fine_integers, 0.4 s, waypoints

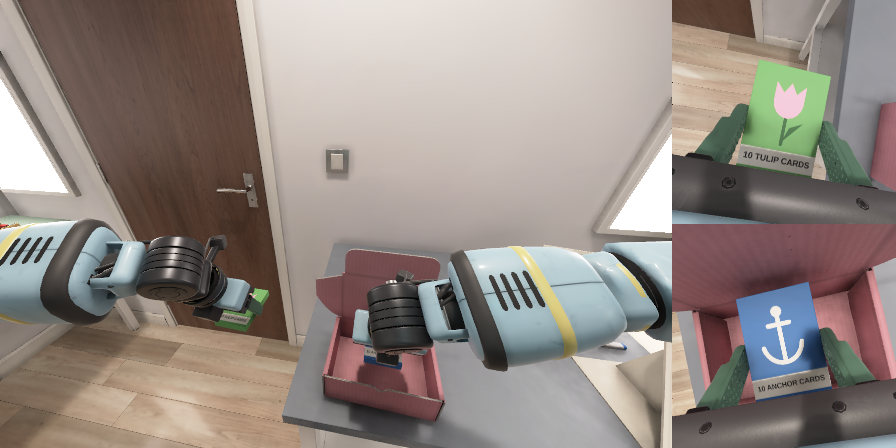R 506 -15 114, 48 1 -88, 1 -100 0, 69. L 501 288 145, 48 0 -88, 0 -100 0, 69. Base. Camera 207 19 529, 86 18 -47, 20 -98 0
50598,-1538,11356,-30398,-72,-7682,6906,50058,28846,14546,-30423,52,-7738,6903,0,0,0

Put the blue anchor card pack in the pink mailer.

50511,-1560,4764,-30397,-66,-7688,6657,50052,28845,14560,-30421,51,-7742,6649,6,-2,0
